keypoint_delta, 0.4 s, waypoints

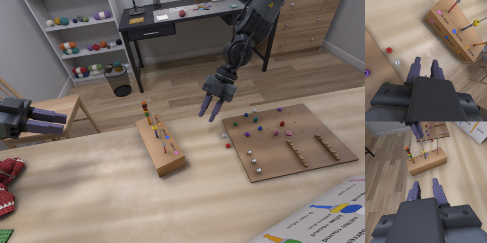R -360 321 348, 83 52 19, 22 0 -98, 30. L 36 430 452, -46 81 -37, -83 -24 51, 27. Base. Camera 512, -7 70 71, 99 10 0

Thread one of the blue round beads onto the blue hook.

R500500500 L540497511552536512566530546 B500500500
